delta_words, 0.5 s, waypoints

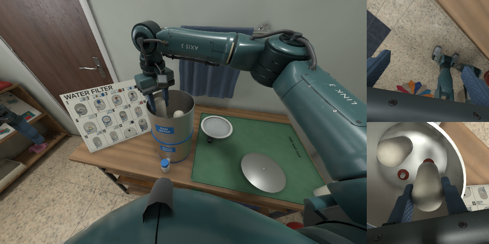R -86 275 365, 0 100 1, -79 1 -61, 41. L -439 261 181, 0 100 1, 95 0 31, 110. Base. Head -8 45. Camera 565, 0 70 71, 100 0 0

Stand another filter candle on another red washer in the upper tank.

R down 34 tipaway 0 close 10 L right 0 B500500500 E500500
